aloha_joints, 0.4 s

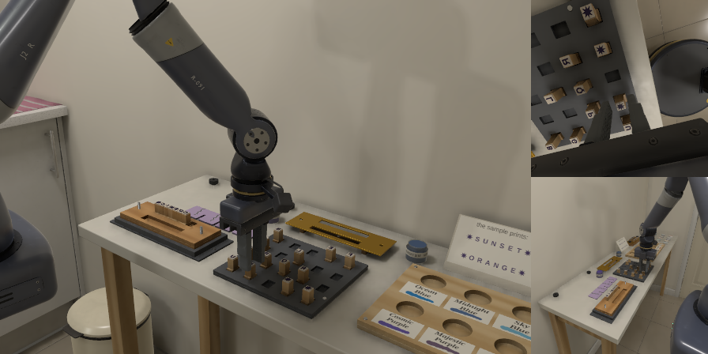R joints 32 48 92 0 39 50, 436 -237 46, 0 0 -100, -99 -13 0, 26. Torso joints 547. Camera -95 -801 493, 66 66 -36, 71 -70 1
[0.563, 0.840, 1.609, 0.001, 0.688, 0.878, 0.23, 0.547]

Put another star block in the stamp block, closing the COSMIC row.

[0.564, 0.869, 1.610, -0.001, 0.659, 0.871, 0.23, 0.547]
